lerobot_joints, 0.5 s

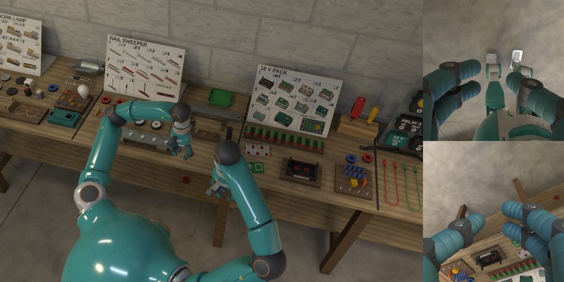R joints -12 146 91 90 -40 115 157, 297 -166 449, 11 0 -99, 0 100 0, 15, tips 0 -17 145, 12 16 147, -12 16 147. L joints 116 59 -53 102 -67 114 -13, 420 130 289, 0 0 -100, 0 -100 0, 23, tips 0 21 145, 12 -20 147, -12 -20 147. Torso joints 438. Base. Camera -287 -498 1485, 53 37 -76, 63 -78 6
{"right_j1.pos": -12.0, "right_j2.pos": 146.3, "right_j3.pos": 90.8, "right_j4.pos": 90.4, "right_j5.pos": -40.3, "right_j6.pos": 114.9, "right_j7.pos": 156.7, "right_grip.pos": 12, "right_thumb_x.pos": 0.0, "right_thumb_y.pos": -16.8, "right_thumb_z.pos": 145.3, "right_index_x.pos": 11.5, "right_index_y.pos": 15.6, "right_index_z.pos": 146.7, "right_middle_x.pos": -11.5, "right_middle_y.pos": 15.6, "right_middle_z.pos": 146.7, "left_j1.pos": 116.3, "left_j2.pos": 59.1, "left_j3.pos": -53.0, "left_j4.pos": 101.9, "left_j5.pos": -66.7, "left_j6.pos": 113.6, "left_j7.pos": -13.2, "left_grip.pos": 19, "left_thumb_x.pos": 0.0, "left_thumb_y.pos": 20.8, "left_thumb_z.pos": 145.3, "left_index_x.pos": 11.5, "left_index_y.pos": -19.8, "left_index_z.pos": 146.7, "left_middle_x.pos": -11.5, "left_middle_y.pos": -19.8, "left_middle_z.pos": 146.7, "t1.pos": 437.7, "forward.pos": 0.0, "left.pos": 0.0, "turn_left.pos": 0.0}

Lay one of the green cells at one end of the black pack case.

{"right_j1.pos": -12.0, "right_j2.pos": 146.2, "right_j3.pos": 90.8, "right_j4.pos": 90.4, "right_j5.pos": -40.4, "right_j6.pos": 114.9, "right_j7.pos": 156.7, "right_grip.pos": 12, "right_thumb_x.pos": 0.0, "right_thumb_y.pos": -17.2, "right_thumb_z.pos": 145.4, "right_index_x.pos": 11.5, "right_index_y.pos": 15.4, "right_index_z.pos": 146.8, "right_middle_x.pos": -11.5, "right_middle_y.pos": 15.4, "right_middle_z.pos": 146.8, "left_j1.pos": 116.3, "left_j2.pos": 59.0, "left_j3.pos": -53.1, "left_j4.pos": 101.7, "left_j5.pos": -66.7, "left_j6.pos": 113.6, "left_j7.pos": -13.2, "left_grip.pos": 18, "left_thumb_x.pos": 0.0, "left_thumb_y.pos": 20.7, "left_thumb_z.pos": 145.8, "left_index_x.pos": 11.5, "left_index_y.pos": -19.5, "left_index_z.pos": 146.7, "left_middle_x.pos": -11.5, "left_middle_y.pos": -19.5, "left_middle_z.pos": 146.7, "t1.pos": 437.7, "forward.pos": 54.0, "left.pos": -59.4, "turn_left.pos": 3.1}
